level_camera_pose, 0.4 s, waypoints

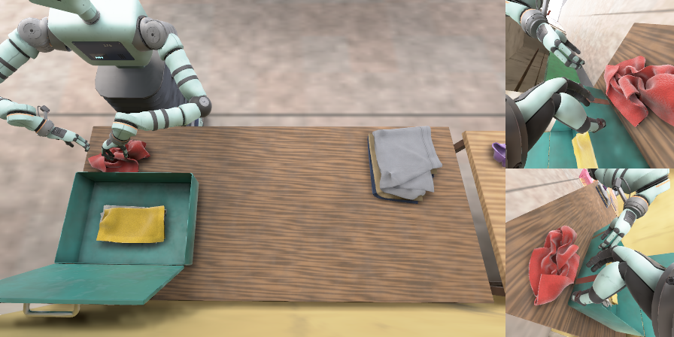R -691 975 436, -1 98 -17, 98 -3 -19, 53, tips 12 7 104, 18 72 105, 3 72 105. L -534 984 399, -1 95 -30, 100 2 5, 37, tips 13 -14 104, 18 -64 105, 3 -64 105. Base. Camera 1135, -1 94 33, 100 1 0
R327744359499598483598497481053t500500500i500500500m500500500 L367746350499595470600502505037t500500500i500500500m500500500 B500500500

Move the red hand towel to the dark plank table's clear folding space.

R330762363496599487595500468053 L362771345499593464599505512038
